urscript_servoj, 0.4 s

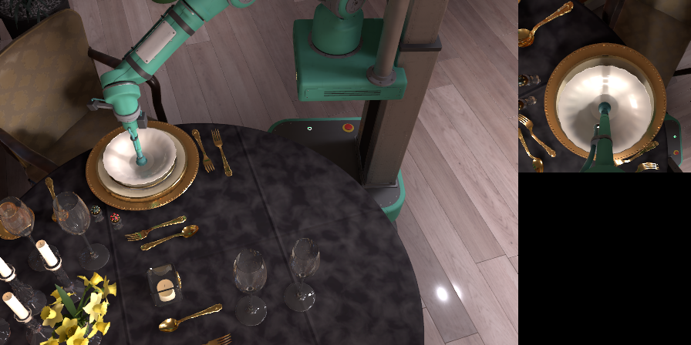R joints -33 52 14 56 -19 69 14, 652 378 26, 0 0 -100, 0 -100 0, 40. Torso joints 525. Camera 327 1364 1307, -1 -59 -81, -100 2 0
servoj([-0.5681, 0.8991, 0.2441, 0.9687, -0.3345, 1.2066, 0.2376])
rq_move(0)
set_torso([0.525])

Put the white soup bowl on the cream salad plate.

servoj([-0.5670, 0.8077, 0.2169, 1.0079, -0.3671, 1.3024, 0.2040])
